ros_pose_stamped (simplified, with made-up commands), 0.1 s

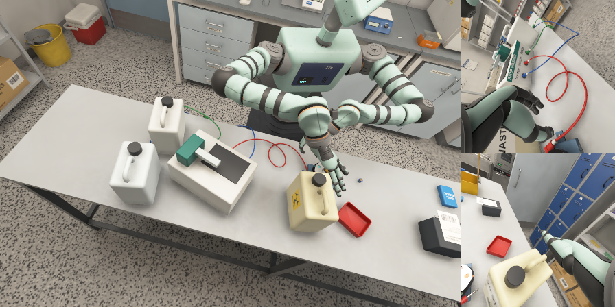R 565 -155 257, -7 24 -97, 96 27 0, 25, tips 47 87 62, 22 121 81, 4 129 86. L 399 -83 102, 24 7 -97, -3 100 6, 34, tips 12 -16 105, 20 -64 106, 5 -61 106. Base. Camera 848 -544 853, -51 16 -85, 13 99 11
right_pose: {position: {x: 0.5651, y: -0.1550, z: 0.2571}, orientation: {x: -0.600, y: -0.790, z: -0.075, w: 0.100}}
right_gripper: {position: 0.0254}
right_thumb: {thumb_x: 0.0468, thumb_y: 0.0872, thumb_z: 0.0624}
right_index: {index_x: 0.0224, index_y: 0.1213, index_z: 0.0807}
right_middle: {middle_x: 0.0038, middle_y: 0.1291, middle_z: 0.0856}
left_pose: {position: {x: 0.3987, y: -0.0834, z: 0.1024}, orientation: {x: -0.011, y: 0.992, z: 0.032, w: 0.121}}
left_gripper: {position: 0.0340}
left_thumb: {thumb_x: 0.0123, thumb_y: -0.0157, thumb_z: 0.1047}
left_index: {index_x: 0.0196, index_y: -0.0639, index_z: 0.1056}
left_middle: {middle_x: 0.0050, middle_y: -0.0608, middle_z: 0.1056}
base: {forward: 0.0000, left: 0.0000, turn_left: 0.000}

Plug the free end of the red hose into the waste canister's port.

right_pose: {position: {x: 0.5653, y: -0.1549, z: 0.2571}, orientation: {x: -0.600, y: -0.790, z: -0.074, w: 0.100}}
right_gripper: {position: 0.0258}
right_thumb: {thumb_x: 0.0464, thumb_y: 0.0869, thumb_z: 0.0624}
right_index: {index_x: 0.0225, index_y: 0.1225, index_z: 0.0799}
right_middle: {middle_x: 0.0037, middle_y: 0.1284, middle_z: 0.0852}
left_pose: {position: {x: 0.3979, y: -0.0791, z: 0.0890}, orientation: {x: -0.011, y: 0.992, z: 0.035, w: 0.118}}
left_gripper: {position: 0.0210}
left_thumb: {thumb_x: 0.0123, thumb_y: -0.0237, thumb_z: 0.1047}
left_index: {index_x: 0.0196, index_y: -0.0579, index_z: 0.1056}
left_middle: {middle_x: 0.0050, middle_y: -0.0548, middle_z: 0.1056}
base: {forward: -0.0001, left: 0.0000, turn_left: 0.000}
